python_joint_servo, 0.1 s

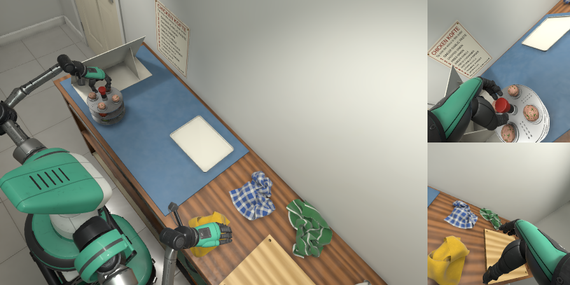R joints 106 99 -49 134 -102 98 -127, 378 -387 304, 21 -11 -97, 88 -41 24, 96, tips 15 -12 123, 21 106 124, 4 106 125, -13 107 122, -28 104 102. L joints 63 106 -35 102 108 -69 -5, 438 488 221, 0 -1 -100, -99 13 0, 40, tips 16 -20 125, 24 -75 125, 5 -74 125, -10 -40 59, -21 -41 53. Torso joints 206. Base. Camera 116 -484 1354, 42 31 -85, 74 -65 13
right.servo_j([1.852, 1.720, -0.857, 2.339, -1.772, 1.703, -2.213])
right.gripper.move(0.096)
right.move_thumb(0.015, -0.012, 0.123)
right.move_index(0.021, 0.106, 0.124)
right.move_middle(0.004, 0.106, 0.125)
right.move_ring(-0.013, 0.107, 0.122)
right.move_little(-0.028, 0.104, 0.102)
left.servo_j([1.092, 1.854, -0.614, 1.788, 1.878, -1.199, -0.082])
left.gripper.move(0.040)
left.move_thumb(0.016, -0.020, 0.125)
left.move_index(0.024, -0.075, 0.125)
left.move_middle(0.005, -0.074, 0.125)
left.move_ring(-0.010, -0.040, 0.059)
left.move_little(-0.021, -0.041, 0.053)
torso.move(0.206)
base.move(0.000, 0.000, 0.000)

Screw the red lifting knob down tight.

right.servo_j([1.850, 1.722, -0.861, 2.342, -1.774, 1.698, -2.212])
left.servo_j([1.019, 1.907, -0.554, 1.930, 1.609, -1.198, 0.492])
left.gripper.move(0.041)
left.move_thumb(0.016, -0.019, 0.125)
left.move_middle(0.006, -0.075, 0.125)
left.move_ring(-0.010, -0.040, 0.065)
left.move_little(-0.021, -0.040, 0.057)
torso.move(0.207)
